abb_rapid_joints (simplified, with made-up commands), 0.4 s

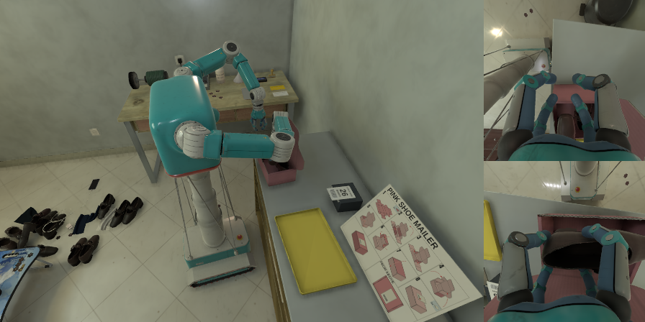R joints 74 25 -79 85 85 -90 30, 409 -75 977, -17 -13 -98, 70 68 -21, 58, tips 0 -35 122, 42 0 123, 0 37 123, -24 0 121. L joints 94 50 -110 110 90 -55 -61, 409 189 992, 1 0 -100, 73 68 0, 37, tips 0 25 123, 25 0 123, 0 -25 123, -25 0 123. Torso joints 582. Base. Camera 53 -998 1842, 14 73 -67, 97 -25 -6
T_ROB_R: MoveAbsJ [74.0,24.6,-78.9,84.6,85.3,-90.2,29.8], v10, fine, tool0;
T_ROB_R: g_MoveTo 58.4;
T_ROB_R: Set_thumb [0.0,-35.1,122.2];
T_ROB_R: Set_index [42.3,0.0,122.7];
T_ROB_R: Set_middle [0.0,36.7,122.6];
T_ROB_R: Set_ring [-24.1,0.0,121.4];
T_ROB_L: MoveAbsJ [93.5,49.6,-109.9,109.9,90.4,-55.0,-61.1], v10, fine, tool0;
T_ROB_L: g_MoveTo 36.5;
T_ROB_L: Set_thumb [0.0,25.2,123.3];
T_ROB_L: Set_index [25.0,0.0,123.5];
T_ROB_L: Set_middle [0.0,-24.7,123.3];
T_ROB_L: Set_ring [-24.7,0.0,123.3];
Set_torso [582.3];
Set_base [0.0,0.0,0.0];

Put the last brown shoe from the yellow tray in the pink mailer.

T_ROB_R: MoveAbsJ [73.6,24.1,-79.5,84.1,84.6,-89.9,27.4], v20, fine, tool0;
T_ROB_R: g_MoveTo 43.6;
T_ROB_R: Set_thumb [0.0,-31.4,121.6];
T_ROB_R: Set_index [22.3,-7.0,118.7];
T_ROB_R: Set_middle [-2.0,27.7,120.7];
T_ROB_R: Set_ring [-8.1,-7.0,114.4];
T_ROB_L: Set_thumb [0.0,25.9,123.3];
T_ROB_L: Set_index [24.8,0.0,123.5];
T_ROB_L: Set_middle [0.0,-25.1,123.4];
T_ROB_L: Set_ring [-25.5,0.0,123.3];
Set_base [0.1,0.0,0.0];
